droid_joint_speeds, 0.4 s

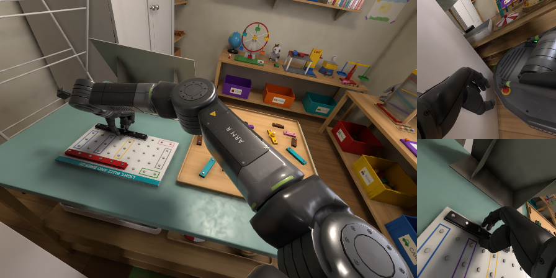R joints 105 16 -110 51 67 -81 98, 714 -230 789, 0 0 -100, 53 -85 0, 27, tips 15 25 125, 24 67 126, 6 67 125, -10 40 60, -22 40 53. L joints -54 23 1 96 128 -27 -128, 24 256 439, 5 -17 -98, -84 53 -13, 31, tips 15 -23 124, 21 -70 126, 4 -70 125, -12 -71 122, -28 -73 109. Torso joints 162. Base. Head -45 34. Camera 153 -62 1247, 47 -59 -66, -69 -71 14

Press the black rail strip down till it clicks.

[0.05, 0.00, 0.03, 0.12, 0.00, -0.10, 0.07, 0.71, 0.000, 0.000, 0.000, 0.000, 0.000, 0.000, 0.000, 0.000, 0.000, 0.000, 0.000, 0.004, 0.001, -0.001, 0.010, 0.00, 0.00, 0.00, 0.00, 0.00, 0.00, 0.00, 0.68, 0.000, 0.000, 0.000, 0.000, 0.000, 0.000, 0.000, 0.000, 0.000, 0.000, 0.000, 0.000, 0.000, 0.000, 0.000, 0.000, 0.000, 0.000, 0.000, 0.00, 0.00]
